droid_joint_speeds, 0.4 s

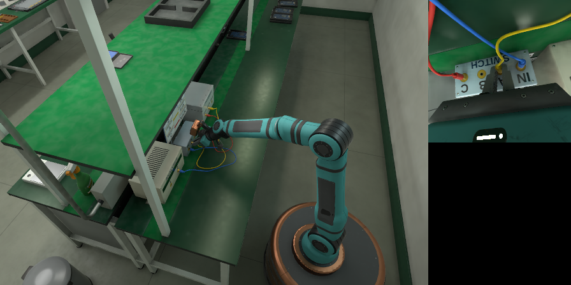R joints 47 11 112 53 21 -67, 643 -540 49, 66 -29 -69, 41 91 0, 12. Camera 628 471 1177, -6 -66 -75, -99 12 -3

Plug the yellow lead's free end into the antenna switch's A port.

[0.00, 0.00, -0.01, -0.06, 0.02, 0.06, 0.73]
